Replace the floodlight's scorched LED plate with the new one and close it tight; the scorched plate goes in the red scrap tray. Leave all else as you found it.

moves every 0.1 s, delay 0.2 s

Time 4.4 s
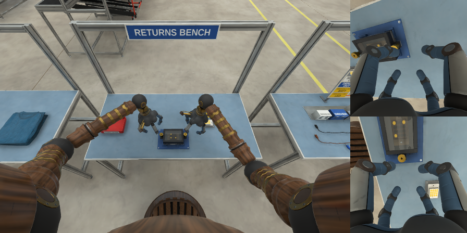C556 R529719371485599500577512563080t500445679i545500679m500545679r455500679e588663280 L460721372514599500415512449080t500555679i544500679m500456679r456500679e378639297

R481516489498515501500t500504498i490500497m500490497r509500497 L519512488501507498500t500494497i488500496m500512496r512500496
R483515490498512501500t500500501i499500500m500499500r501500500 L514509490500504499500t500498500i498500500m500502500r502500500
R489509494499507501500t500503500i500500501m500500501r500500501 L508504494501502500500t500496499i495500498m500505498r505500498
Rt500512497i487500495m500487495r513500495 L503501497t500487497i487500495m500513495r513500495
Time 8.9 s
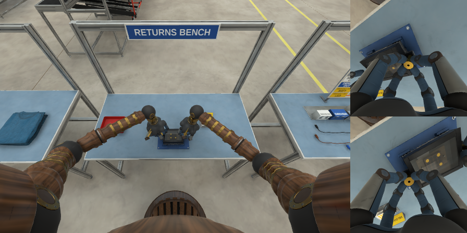C556 R517735366483599500460493591020t500481677i520502678m499520679r481500677e597657287 L472735366517598500411516457021t500521677i520500678m501480677r480499676e385644296

R500498499509449501500e516474526 L500499499491449500500
R500498499509449501500 L500499498491449500500
R500498499509449501500t500506497i485496492m501483490r514501493 L500499498491449500500t500494497i484499491m498513493r510501496e524519483
R500498499509449501500 L501499498491449500500
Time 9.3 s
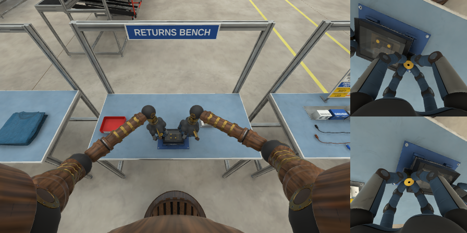C556 R517735366483599500407484533020t500481677i520502678m499521679r480500678e605647297 L472735366517599500469505405020t500521677i521500678m501481677r481500676e393655286

R500498499509448501500 L501499498492449500500e527516484
R500498499509448501500 L501499498492449500500
R500498499509449501500i487495493m503483490r516502491 L501499498491449499500e525512488
R500498499509449501500 L501499498491449499500r510499495
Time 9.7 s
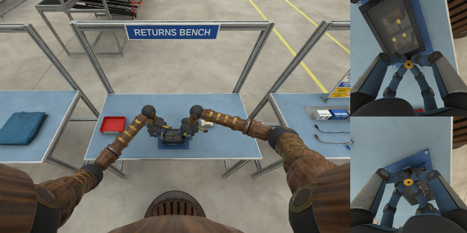C556 R517735366483599500412485454020t500481677i519502677m498521679r479500678e610635307 L471735366517599500546492412020t500522677i520500678m500482676r481501676e404664277

R500498499509449501500e499474522 L501499498492449500500e522508492
R500498499509449500500 L502499498492449500500
R500499499509450500500i488496494m503485491 L502499498492451500500t500492496m499510495
R500499499509451501500 L502499499492452500500e512502498
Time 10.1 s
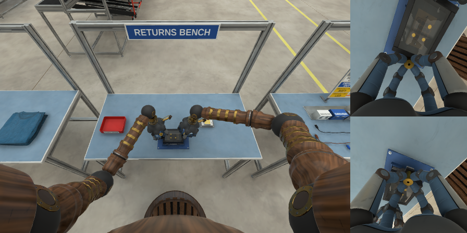C556 R517735366483599500472495404020t500480677i518501677m498520678r479500679e611624317 L471735366517599500595484473020t500522678i520500678m500482676r480501677e415669271

R500499499508451501500 L502499499492451500500
R500499499508451501500t500504498i494499498m501493497r509501496 L502499499492451500500t500496498i493499496m500505498r506499497
R500499499509451501500t500501500i500501500m500501501r500501500e493480515 L502499499492452499500t500500499i500500501m501500500r501500500e507501500
R499498499507461501500t500500499i501501500m500502501r499501500 L502499499494461499500t500501500i501500501m501500500r500500499
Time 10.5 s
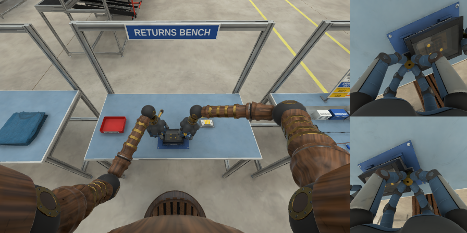C556 R517735366483599500546508412020t500479678i519500677m499519677r479499679e609614324 L471735366517599500586486549020t500522678i519500677m499482676r480501677e423671268

R499499499503481500500t500499499i501500499m500502500r498501499 L501500499497481500500
Rr499500499 L501500499500496500500
Rr499500500 L501499500
R500499498500500501500 Lm499501499
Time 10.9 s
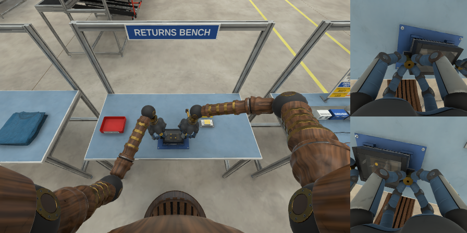C556 R517735366483599500580514442024t500477678i521501677m498521678r477499679e607607329 L471735366517599500556491582023t500523678i521501678m501481676r478501677e426672267

Li498500499
Rt500501500 Lm499502499r502501500
Li498500498
Lm499503499
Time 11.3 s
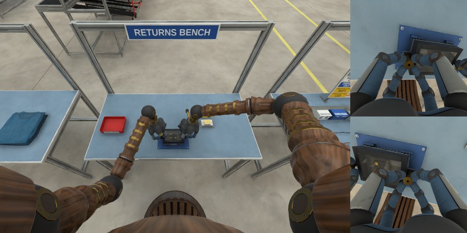C556 R517735366482598500580514442024t500477678i521501677m498521677r476499679e608607329 L471735366517599500556490582023t500523678i522500678m500480676r479501678e426672267

R499499499
Li497500499r502500499
Rt500501499 Lm498504498
Lr503500499
hold
R499499498500502500500t500498500i501499500m500503500r498500500 L500499499501502500500t500502500i499500498m498502498r500501498
R499499498497519500500t500496500i502499500m500504500r497500500 L500499499503519500500t500503500i501500498m498500498r498501498
R499500499493538500500i503499500 L501499500507538500500e489497509
R500500499492546500500t500499500 L500499500509546500500t500501500i501500499m499499499r498500500
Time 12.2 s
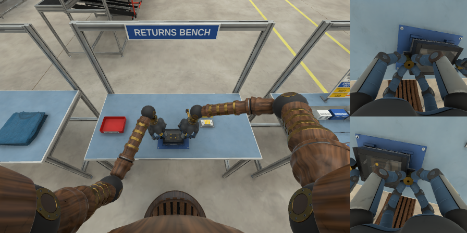C556 R517735366482598500577514438026t500476677i522500677m498522677r476499679e608607329 L471735366517599500560489579024t500524678i522500677m500480676r479502677e426672266

R500499499492547499500i501501500 L499499499508548500500m501500499
R500499499491548500500t500500501i502501501m501502501r498500500e501519487 L500499499508549500500i501500501r499499501e484494511
R500500499491550500500t500499501i503500501m501502501 L500499499508549500500m502501500
R499499499492550499500t500498501m501502501r499501500 L499500499509549500500e481493511
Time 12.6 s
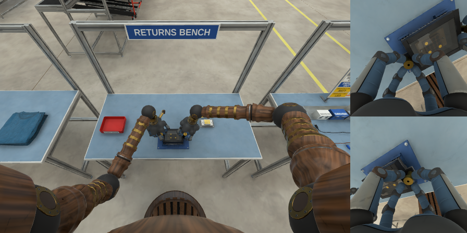C556 R516735366482598500518503402031t500474677i524500677m498525678r473499679e610616323 L472735366517599500597483519028t500526678i523500676m498478675r477502676e422671268

R499499499492550499500i503500501m501502501 L500500499509550499500m502501500
R500499499492550500500 L499499499508550500500m502501500
R500500499491550500500 L499499498508550500500e475488517
R499500499491550500500 L500499499509551500500
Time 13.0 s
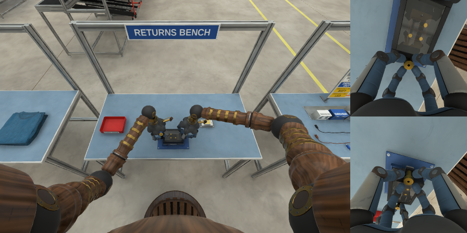C556 R516735366482598500443490418035t500473679i527500678m500527679r472500679e611626315 L472735366517599501582486444028t500526678i524500677m499478676r476501677e414669271

R499500499491551500500e493523482 L499499499509551500500e472484520
R499499499491552500500 L499499499508552500500
R500499499491552499500 L499499499508552499500m500501500
R500500498491552499500 L500499499509552499500e475478524
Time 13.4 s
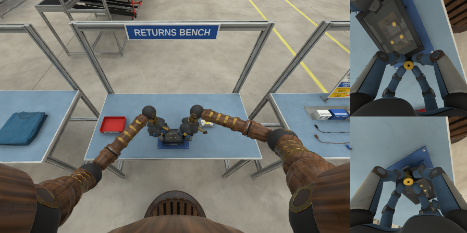C556 R516735366482598500403482485036t500472679i528500679m500528679r472500679e609637306 L472735366516599501517498401028t500526678i524500677m500478676r476501677e403663278

R500500499491553499500 L500499499509553500500m499500500
R500499499491553500500e483524480 L499498499509553500500
R500499499491552500500 L500499499509552500500
R500499499491552499500 L500499499509552500500
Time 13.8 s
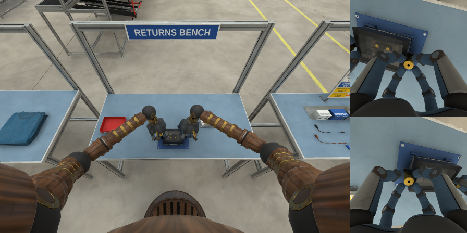C556 R517735366482598499423487563036t500472679i528500679m500528679r472500679e604649296 L472735366517599501439511421028t500526678i524500677m500478676r476501677e392654287

R499500498491552499500e476520481 L500499499508553500500e486471527
R500500499492552499500m500499500r501500500 L499498499508553500500t500501501i503500502m501495503r497499502
R500500499492553499500t500503499i495500498m500494498r505500498e475517482 L500498500509552500500t500498500i499500500m501500501r501499500
R499500498491552500500t500499500i500499500m500499500r501500500 L500499499509552499500t500495498i493500497m501505498r506499497
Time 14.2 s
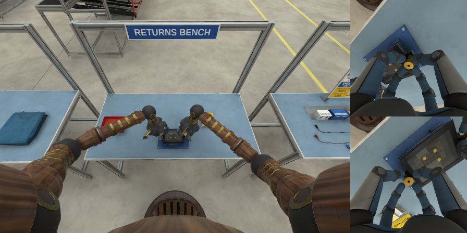C556 R517735366482598499493499600036t500472679i528500679m500528679r472500679e595659286 L472735366517599500402517492029t500526678i524500677m499477676r476501677e384643298

R500499499491551500500t500503499i496500498m500496498r504500498 L500499499509551500500t500500501i501500501m500498501r499500501
R501499499492550499500t500502501i499500501m500498501r501500501e478509489 L500499499509550500500t500499501i501500502m500499502r499500502e498474523
R500500498492550499500t500504501i497500501m500497501r503500501 L501499499508550500500t500498501i500500502m500496502r496500502
R500500499492546499500t500503501m500497501 L500499499508547500500t500495500i497500501r497500501
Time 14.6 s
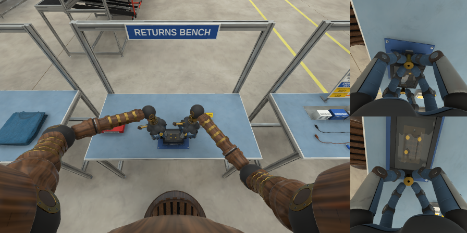C556 R517735366482598499567513573031t500474678i525500677m500524678r475500678e583666277 L472735366517599501427512567028t500524678i523500677m500477677r477500677e380631308

R500500499496528500500t500505500i496500500m500496500r505500500e492502499 L500499499505529500500t500498500i498500500m500501500r501500500
R501499499499509500500t500502500i498500500m500499500r502500500 Lt500498499i496500498m500506498r506500498
Rt500503498i496500498m500495497r504500498 Lt500495497i492500496m500512496r512500496
Rt500505496i493500496m499490495r508500495 Lt500493496i489500494m500513494r513500494
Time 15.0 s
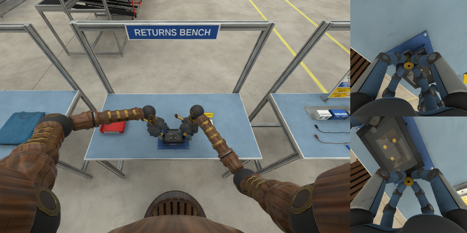C556 R517735366482598500595517526024t500479679i522500679m500522680r478500679e576669273 L472735366517599500473504596026t500521679i522500679m500475679r475500679e380622315

Rt500506496i492500495m499489494r509500494 Lt500496498i494500497m500506497r507500497
Rt500504498i495500497m499492496r506500497 L501498499i494500497
Lt500496498
R501497499 L502497499m500506497
Rm499493497 Li493500497
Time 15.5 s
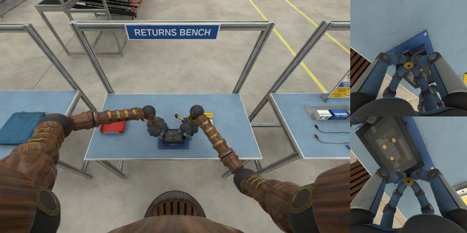C556 R517735366483598500595517527022t500479678i521500677m500520678r479500678e576669273 L472735366517599500473505596021t500520678i520500678m500479677r479500678e380622315

Lt500495498i492500496r507500497
Lt500494497i491500495m499508496r508500496
Li490500495m499509496r509500496
R500498498503489500500 L501498498498489500500
R500498498506468500500 L501498498494468500500
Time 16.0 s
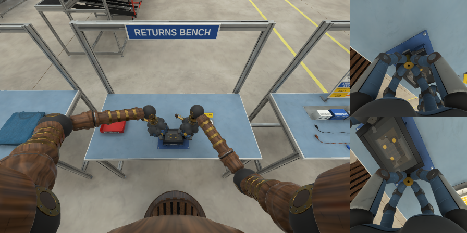C556 R517735366483598499595517527022t500479678i521500677m500521679r479500678e576669273 L472735366517599500473504596021t500520678i520500678m501479677r479500678e380622315

R501498498508454500500m500491496e520491515 L500498498492454500500i490499495
R501498499509450500500t500505498i494499498m501490495r508501496 L501498499492450500500
R501498499509449500500t500506497i492499497m501488494r510501495e525487519 L501498499491449500500e505523482
R501498499509449501500i492499496 L501498498491448500500
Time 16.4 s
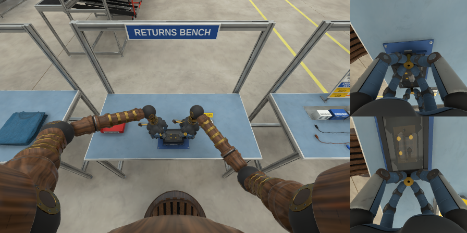C556 R517735366483599500569512572021t500480678i521501677m499521679r479499678e581667275 L472735366517599500429512570021t500520678i520501678m501480678r479500678e380628310

R501498499508448501500e526482523 L501498499491447500500
R501498499509447500500 L500499499491446500500i490498495r508502496
R500498499509447500500i492498495m501488493r510502495e524478525 L500499499491447500500
R500498499509448501500 L500499498491447500500
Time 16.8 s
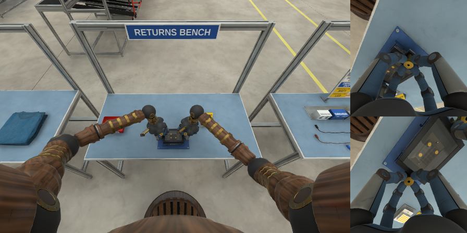C556 R517735366483599500496499600020t500480678i520501678m499521679r480499678e592661282 L472735366517599500402517495021t500520678i520501678m501480678r480500678e382639301

R500499499509448501500e520475526 L501499498491447500500e519524480
R500498499509447501500 L501499498491447500500
R500498499509447501500 L501499498491447500500
R500498499509448501500 L500499498491447500500e525521481
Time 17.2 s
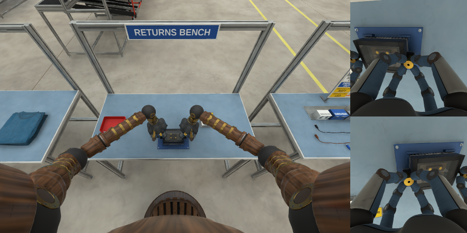C556 R517735366483599500424487564020t500481677i520500677m500521679r479500678e602651293 L472735366517599500437511423021t500521678i520501678m501480678r480500677e389651291

R500498499509448500500 L500499498491447500500
R500499499509447500500t500504498i493498497m502488493r510502495 L501500498491447499500t501493496i489499494r507502496e527518483
R500499499509447501500 L501500498491448499500
R500499498509449501500e505474523 L500499498491449500500
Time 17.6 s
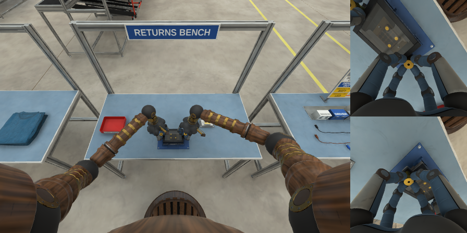C556 R517735366483599500402484487020t500481677i520500676m500521679r479500678e608640303 L472735366517599500514498401020t500521678i520500678m501480677r480500677e399661280

R500499498509450501500 L501499498491449500500
R500499499508450501500i494499498m501489494 L501500498491450500500e523508492
R500499499508450500500 L501500498491450500500t501493496i491500495m500507497r508502497
R500499499509450500500 L501499498492450500500e517505495
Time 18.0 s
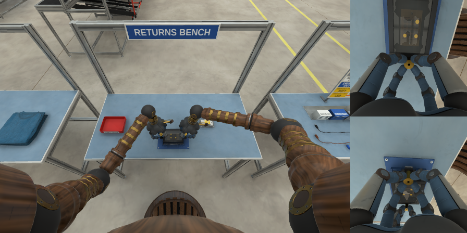C556 R517735366483599500442490419020t500480678i519499676m500520678r479500678e611628313 L472734366518598500580486442020t500521678i520500678m500481677r479501677e412667273

R500499499509450501500 L501499498492450500500
R500499499509451501500 L501500498492451500500
R500499499508452501500i495500498m500492496r509501495 L501500498492452500500t501493496i493500496m500505497r507502496
R500499499508452500500t500502499i498500499m500497499r504500498e492479517 L501500498492452500500t500497499i497500499m500502499r503501499e507501501
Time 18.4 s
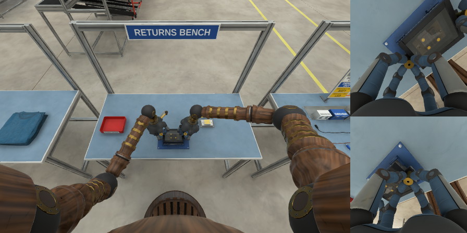C556 R517735366483599500515503401020t500479678i520499677m500519678r479500678e610618321 L472734366517598500597483517020t500521678i519501677m500481677r479501678e420670269

R500499499509452500500t500500499i500501500m500501501r499500500 L501500498492452499500t500501500i501500500m499500500r499500500
R499499499506465501500t500499499i501500500m500502500 L501500499494465499500t500502500m500499500
R499499499502485501500i501500500m501502500r498501500 L501500498497485500500t500502500i502500500r499500500
hold
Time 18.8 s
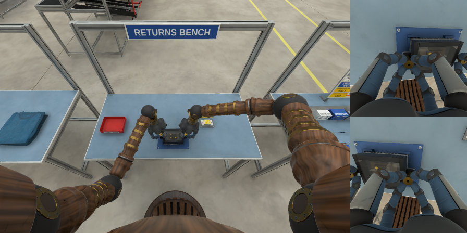C556 R517735366483599500576513437023t500478678i521500677m500520678r478500679e608608328 L471734366517598501561489578022t500522678i520501677m501480677r478501679e425672267

Ri500499499 Lm499500500r499500500
Li499499500
R500499498
hold
L499501499
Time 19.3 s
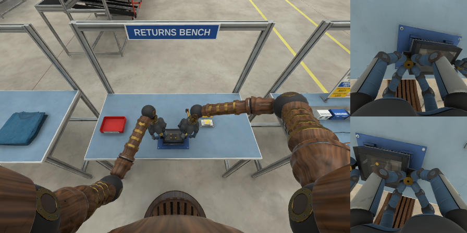C556 R517734366482598500580514442025t500477678i522499677m501522678r477500678e607607329 L472734366517599500556490582025t500523678i522501678m501478677r477501678e426672267

Lm499501499
hold
Rt500500501 Li499500499
hold
R500499499500505500500t500496500i503500500m500504500r497500500 L499499499501505500500t500503500i502500499m500497500r497500500
R500499499496523500500i504500500 L499499499504523500500i503500500m500496501
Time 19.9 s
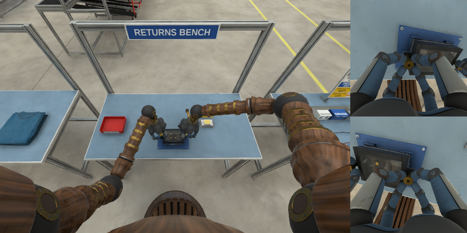C556 R517734366482598500580514442025t500477678i522499677m501522678r477500678e608607329 L471735366517599500556490582025t500523678i521501678m500479677r477501678e426672267

R499499499493540500500i503500501m500504500r496500500e502515491 L500499499507540500500t500503500e490497506
R499499499492546499500i503501501m500503500 L500499498508546500500t500502500i504500501m500497501r498500500
R500500499492547499500t500499501i502501502m499503501 L499499499508548500500i504499501m500497501r498499500e486496508
R500500499492549500500i502501501 L499499499509549500500i503499501
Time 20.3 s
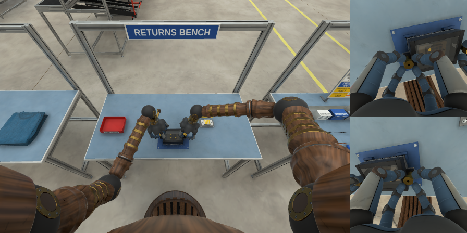C556 R517734366482598500549509413033t500473678i525499677m501525678r473500678e609611326 L472735366517599500585485551031t500526678i524501677m500475678r474501678e424671267

R499499499492550500500 L499500499509549500500t500501501i502499501m500498501e482494510
R499499498491550500500i501500500 L500500498508550500500
R500499499491550500500 L498499499508550500500
R500500499491550500500e497522484 L499499499508550499500e477490514
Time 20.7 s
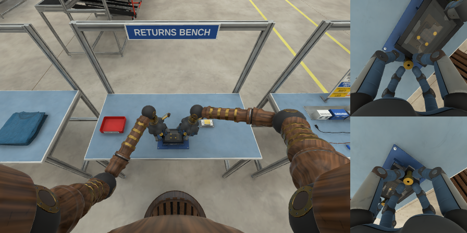C556 R517734366482598500475495403036t500472679i527500679m500528679r472500678e611621319 L471735366517599501596484476035t500528679i527500678m500473679r472500678e418670269

R500500499492550499500 L499499499508550500500
R499500499492550499500 L499499499509550500500e473486519
R499499499491551500500 L500499499509551499500
R499499499491552500500 L499499499509552500500e472481522
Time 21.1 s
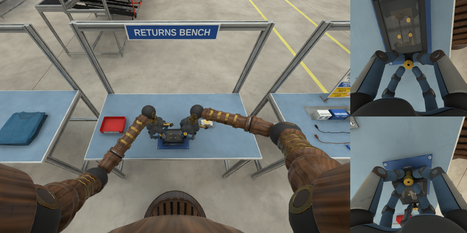C556 R517735366483598500415485450036t500472679i528500679m500528679r472500678e611631311 L472735366517599500551492414036t500528679i528500679m500472679r472500678e409666274

R500500499491552500500 L499499499509553500500
R500500499491552500500 L500499499508553500500
R500499499491553499500e485523481 L500499499508552500500e477476526
R499499498491553499500 L500499499509552499500
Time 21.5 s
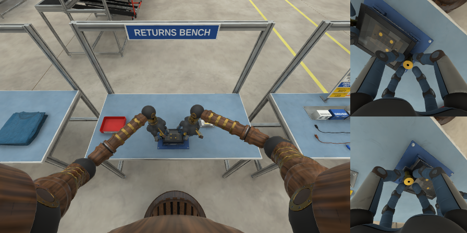C556 R517735367482598500406483529036t500472679i528500679m500528679r472500678e607643300 L471735366517599501472505404036t500528679i528500679m500472679r472500678e397659282

R500500499491552500500 L499499500509553499500
R500500499491552500500e478522480 L500498499509553500500e484473527
R500499499491552499500 L500498499509552500500
R500499499491552499500t500502500i499500500m500499500r501500500e475518483 L500499499509552500500t500498499i499500500m500501500
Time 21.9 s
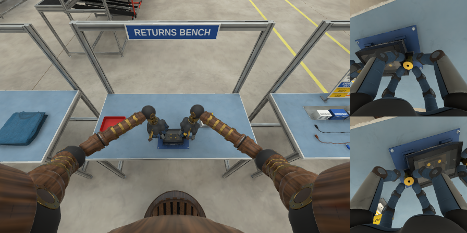C556 R517735367482598499458493590036t500472679i528500679m500528679r472500678e600654290 L472735366517599501411516457036t500528679i528500679m500472679r472500678e387649292

R499500498491553499500t500505498i494500498m500494498r506500498 L500499499509553500500t500495498i495500498m500506498r505500498
R499500498492552499500t500501500i499500500m500499500r501500500e475514485 L500499499509552500500t500499500i499500500m500501500r500500501
R500500499492551499500i500500501 L500499499508551500500t500497499i496500498m500504498r504500499
R501499499492550500500t500503501i498500501m500498501r502500501 L500499499508550500500t500498501i499500501m500502501r501500501
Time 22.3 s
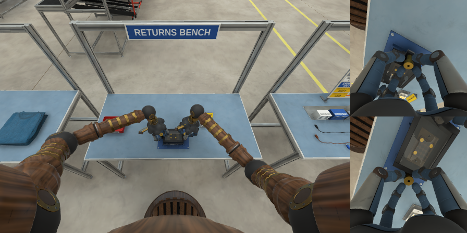C556 R517735366482598499537508592030t500475678i525500678m500525678r475500678e589663281 L472735366517599501408515537030t500525678i525500678m500475678r474500678e381637303

R500499498492550500500i496500501m500496501e480508491 L501499499509550500500t500496501i497500501m500503501r504500501e499474522
R500499499493543499500t500505500i495500500r504500500 L501498499508543500500t500496501r503500501
R500500499496524500500t500504500i495500500m500495500r505500500 L500498499504524500500t500496500i496500500m500504500r505500500
R501500499499507500500t500503499i495500498m500495498r504500499 Lt500497498i497500498m500504498r504500498
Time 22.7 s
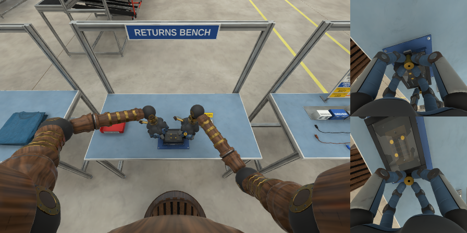C556 R517735366482598500591516539026t500478679i523500679m500523679r476500679e579668274 L472735366517599501461506592025t500522679i524500679m500477679r476500679e380625313

Rt500506497i492500495m500491495r507500496 Lt500495497i493500497m500508496r508500496
Rt500508495i489501493m500489493r510500494 Lt500492496i490500495m500512494r512500494
Ri490501494 Lt500493496i492500496m500510495r511500494
R501498498501499500500t500505497i494501497m500493497r505500497 Lt500495498i496500498m500507497r508500496
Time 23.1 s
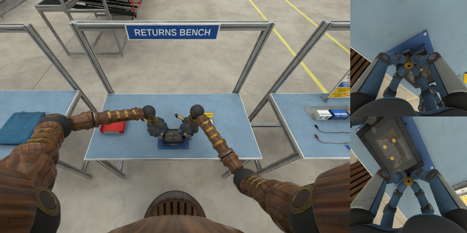C556 R517735366482598499595517526021t500480679i521500678m500521679r480500678e576669273 L472735366517599500473504596021t500520679i520500677m500479678r478500679e379622315

R501498499503484500500 L500499499497485500500
R501498499507464500500e516493513 L500498499494464500500
R501498499509453500500i493500497r506500497 L500499499492452500500t500495497i495500497m500508496
R501498499509450500500t500506497i492499496m501491496r507500497e524488518 L501499499491450500500t500494497i493500497m499510495r509501495
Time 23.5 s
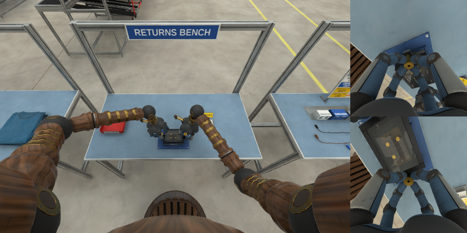C556 R517735366483598500589516543021t500480678i521500678m499521679r480500678e577669273 L472735366517599500456508590021t500520679i520500677m500479679r478500679e379623314

R501498499509449500500t500507496i490499495m501489494r509501496 L500499499491449500500t500493496i491500495m499512493r511501494
R501498499509448501500e526483522 L501499499491448500500
R501498499509447501500 L501498498491448500500m498512493r509502495
R501498499509447500500 L501498498491448500500t500494497i491499495r509502496e512524481
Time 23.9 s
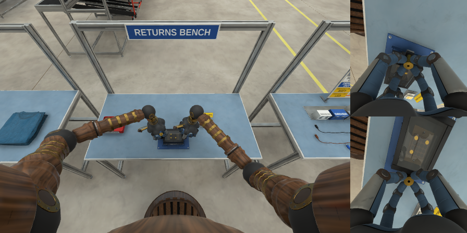C556 R517735366483599501532505594021t500481678i521500678m499521679r480500677e586665278 L472735366517598500406516531020t500519678i520500678m501479679r480499678e381635305

R500498499509447500500 L500499499491447500500
R500498499509447501500i489498494e522475527 L500499499491447500500
R500498499509447501500 L500499499491447500500
R500499499509447501500 L501499499491448500500i490499495m497512494r507503497
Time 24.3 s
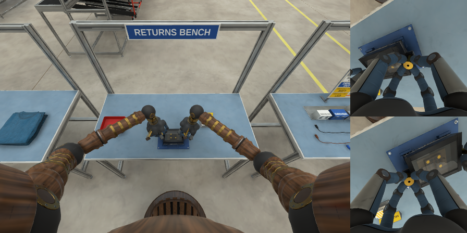C556 R517735366483599500453492588020t500481677i520501678m499521679r480500677e598656288 L472735366517598500414515451020t500519678i520500678m501479678r480499677e386646294

R500499499509448501500 L500499499491448500500e522521482
R500499499509448500500t500505498i490498495m502488493 L500499499491447500500
R500499499509447500500e510472527 L500499498491447500500
R500498499509447501500m502487493r510501495 L500499498491448500500
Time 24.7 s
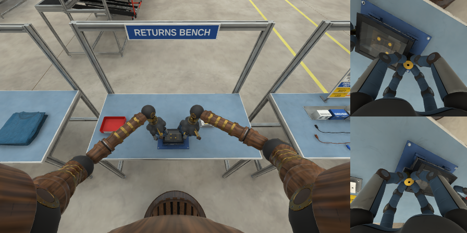C556 R517735366483599500404483524020t500482677i520501678m499522679r480500678e606645298 L471735366517599500478504403020t500520679i521500678m501480678r481500677e395657284

R500499498509448501500 L500499498492448500500i489498494m497510495e526514486
R500499498509449501500 L500499498492449500500
R499499498509450500500t500505498i492498496 L500499498492450500500
R499499498509450500500 L500500498491450500500e521508494
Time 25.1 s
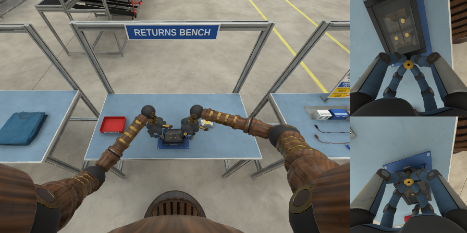C556 R517735366483599500418486445020t500481677i519501677m499521679r479500678e610633309 L471735366517599500556491417020t500521679i521500678m501481678r480501677e406665275

R500499498508450501500i493498497m502488494r512502494 L500500499491450500500
R500499498508450501500e497475520 L500499498492451500500e516504496
R500499499509450500500 L501499498492451500500t501491496i490499495m498507497r507499497
R500499498509451500500m502490495r512503493 L501500498492451500500
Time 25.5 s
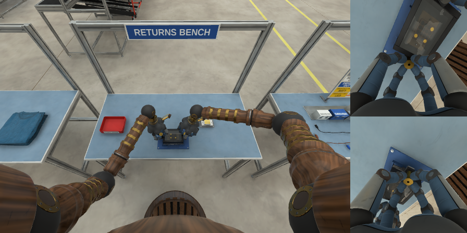C556 R517734366483598500480496402020t500480678i519500677m499520678r479500679e611623317 L471735366517599500597483482020t500521679i520500677m500481677r480501678e417669270

R500499498508452500500t500505497i495499498m502493496r509502495 L501499498492452500500t500493496i493499496m499505497r506500497e509502500
R500499499508452501500t500502499i498500499m500498499r503501498 L501499499492453500500t500498499i498499499m500502499r502500499
R500499499508453501500t500500499i500501500m500501501r499500501 L501500499492454500500t500501500i501500500m500499500r500501500
R500499499505469500500t500500499i501501500m500502501r498500501 L501499499495469499500t500501500i502500501m500499500r499500500
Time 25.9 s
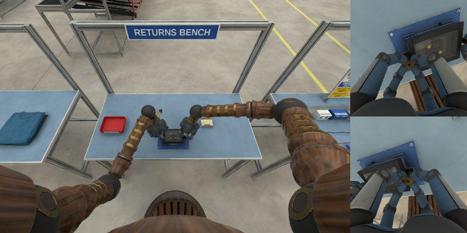C556 R517734366483599500554509416021t500479679i519499677m500519677r479500678e609612325 L471735366517599500582486556020t500522679i519501677m500481677r479501678e423671268

R499499499502489500500t500499499i502500499m500503500r498500500 L501499499499489499500t500502499i503500500m500498500r499500499
R499500498 Lt500502500i502499500r498500499
Rt500499500i501499500r498500500
Rr499500500 Lt500501500r499500500
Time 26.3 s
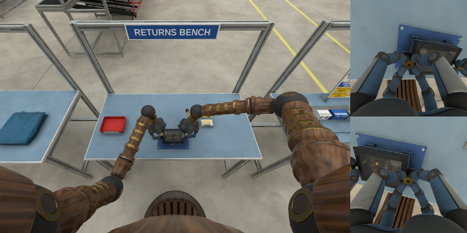C556 R517734366483598500580514442025t500477678i521500677m499522678r477500679e608607329 L471735366518598500556490582025t500523679i522501677m500479677r478501678e426672266

L499499499500500500500
hold
R499500499 Li499500500
Li500500501m500499501
R499499499 Li501500501m500498501r499499501
Lm500498501
